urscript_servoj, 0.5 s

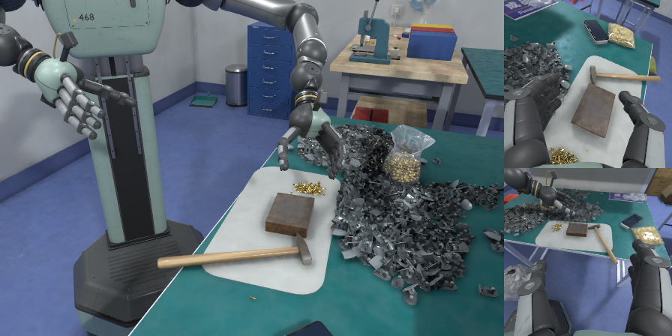R joints 24 37 -15 134 -71 -23 164, 495 -49 252, 49 72 -49, 85 -53 7, 126, tips 0 -75 145, 23 74 147, 0 74 147, -23 74 147. L joints 30 71 -46 107 -24 -14 173, 639 318 130, 75 -34 -57, -34 -93 11, 92, tips 0 58 145, 23 -51 147, 0 -51 147, -23 -51 147. Torso joints 694. Camera 1235 -84 501, -81 36 -47, 40 92 1
servoj([0.4130, 0.6517, -0.2532, 2.3452, -1.2388, -0.4026, 2.8648]) # right
rq_move(0) # right
set_thumb([0.000, -0.075, 0.145]) # right
set_index([0.023, 0.074, 0.147]) # right
set_middle([0.000, 0.074, 0.147]) # right
set_ring([-0.023, 0.074, 0.147]) # right
servoj([0.5243, 1.2315, -0.7946, 1.8694, -0.4155, -0.2400, 3.0112]) # left
rq_move(69) # left
set_thumb([0.000, 0.058, 0.145]) # left
set_index([0.023, -0.051, 0.147]) # left
set_middle([0.000, -0.051, 0.147]) # left
set_ring([-0.023, -0.051, 0.147]) # left
set_torso([0.694])

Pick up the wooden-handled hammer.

servoj([0.3683, 1.0207, -0.4515, 1.8564, -0.6714, -0.4231, 3.0161]) # left
rq_move(140) # left
set_thumb([0.000, 0.042, 0.145]) # left
set_index([0.023, -0.030, 0.147]) # left
set_middle([0.000, -0.029, 0.147]) # left
set_ring([-0.023, -0.029, 0.147]) # left
